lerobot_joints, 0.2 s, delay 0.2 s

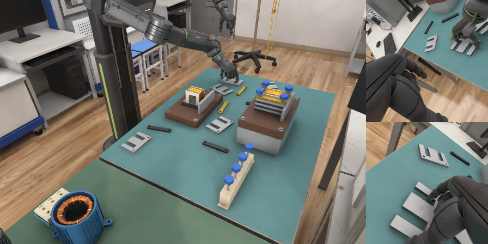R joints 70 -1 -107 66 36 -57 99, 563 104 17, 1 16 -99, 100 -5 0, 47, tips 13 -1 104, 12 80 105, 5 37 62, -9 34 55, -18 33 50. L joints 58 83 -69 125 65 -50 27, 452 292 182, 0 0 -100, -93 37 0, 47, tips 12 2 104, 13 -79 106, 5 -36 62, -8 -33 55, -18 -32 50. Torso joints 741. Base. Camera 998 -1030 617, -44 69 -58, 86 52 -3
{"right_j1.pos": 70.2, "right_j2.pos": -0.9, "right_j3.pos": -107.0, "right_j4.pos": 66.3, "right_j5.pos": 35.9, "right_j6.pos": -56.5, "right_j7.pos": 99.1, "right_grip.pos": 58, "right_thumb_x.pos": 12.6, "right_thumb_y.pos": -1.4, "right_thumb_z.pos": 104.3, "right_index_x.pos": 12.3, "right_index_y.pos": 79.5, "right_index_z.pos": 105.0, "right_middle_x.pos": 5.0, "right_middle_y.pos": 36.6, "right_middle_z.pos": 62.5, "right_ring_x.pos": -8.5, "right_ring_y.pos": 33.8, "right_ring_z.pos": 55.4, "right_little_x.pos": -18.1, "right_little_y.pos": 32.8, "right_little_z.pos": 49.7, "left_j1.pos": 58.3, "left_j2.pos": 82.6, "left_j3.pos": -68.6, "left_j4.pos": 125.3, "left_j5.pos": 64.9, "left_j6.pos": -50.1, "left_j7.pos": 27.0, "left_grip.pos": 58, "left_thumb_x.pos": 12.3, "left_thumb_y.pos": 1.5, "left_thumb_z.pos": 104.4, "left_index_x.pos": 12.7, "left_index_y.pos": -79.5, "left_index_z.pos": 105.6, "left_middle_x.pos": 5.2, "left_middle_y.pos": -36.4, "left_middle_z.pos": 62.1, "left_ring_x.pos": -8.3, "left_ring_y.pos": -33.5, "left_ring_z.pos": 55.3, "left_little_x.pos": -17.8, "left_little_y.pos": -32.5, "left_little_z.pos": 50.4, "t1.pos": 740.8, "forward.pos": 0.0, "left.pos": 0.0, "turn_left.pos": 0.0}

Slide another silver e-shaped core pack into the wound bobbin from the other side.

{"right_j1.pos": 69.1, "right_j2.pos": -1.3, "right_j3.pos": -107.2, "right_j4.pos": 64.8, "right_j5.pos": 35.2, "right_j6.pos": -55.6, "right_j7.pos": 99.1, "right_grip.pos": 55, "right_thumb_x.pos": 12.7, "right_thumb_y.pos": 1.8, "right_thumb_z.pos": 104.2, "right_index_x.pos": 12.4, "right_index_y.pos": 76.7, "right_index_z.pos": 105.0, "right_middle_x.pos": 5.0, "right_middle_y.pos": 36.6, "right_middle_z.pos": 62.8, "right_ring_x.pos": -8.6, "right_ring_y.pos": 34.0, "right_ring_z.pos": 55.1, "right_little_x.pos": -17.9, "right_little_y.pos": 32.8, "right_little_z.pos": 49.7, "left_j1.pos": 58.3, "left_j2.pos": 82.5, "left_j3.pos": -68.6, "left_j4.pos": 125.2, "left_j5.pos": 65.0, "left_j6.pos": -50.1, "left_j7.pos": 26.9, "left_grip.pos": 58, "left_thumb_x.pos": 12.2, "left_thumb_y.pos": 1.5, "left_thumb_z.pos": 104.5, "left_index_x.pos": 12.7, "left_index_y.pos": -79.4, "left_index_z.pos": 105.7, "left_middle_x.pos": 5.2, "left_middle_y.pos": -36.5, "left_middle_z.pos": 61.7, "left_ring_x.pos": -8.3, "left_ring_y.pos": -33.7, "left_ring_z.pos": 55.0, "left_little_x.pos": -18.0, "left_little_y.pos": -32.9, "left_little_z.pos": 49.7, "t1.pos": 740.6, "forward.pos": 0.0, "left.pos": 0.1, "turn_left.pos": 0.0}
